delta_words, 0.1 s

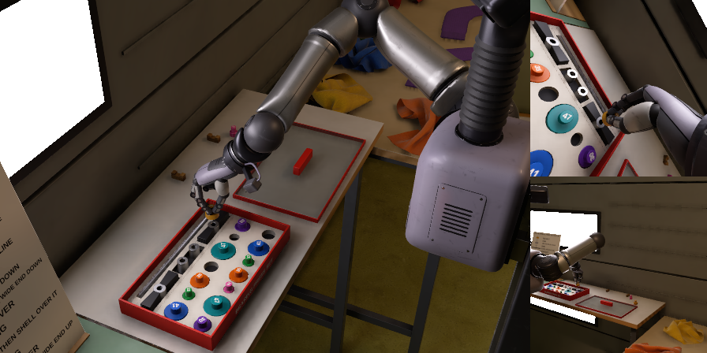R -97 835 979, 0 100 0, -98 0 20, 2, tips 13 33 104, 20 44 104, 5 52 105, -8 36 49. Base. Camera 914, 0 61 79, 100 0 0

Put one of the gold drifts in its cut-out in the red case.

R right 1 down 4 near 63 tipaway 0 close 2t500505498i500500500m500496498r500500500 B500500500
